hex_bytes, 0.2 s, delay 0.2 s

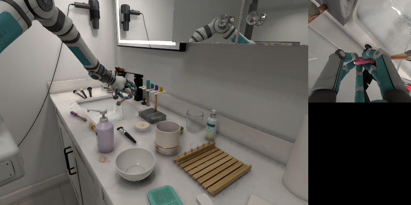R -127 302 1000, 66 58 47, -48 -15 86, 16, tips 0 -21 146, 23 -8 145, 8 15 144, -7 8 146, -19 -6 145. Base. Camera 415, 1 34 94, 100 -2 0

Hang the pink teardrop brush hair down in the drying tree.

6E161E68582D65E55BFEF7F380D7F37E680D7F37F47E47F280E7E67F381A8007F2800800800
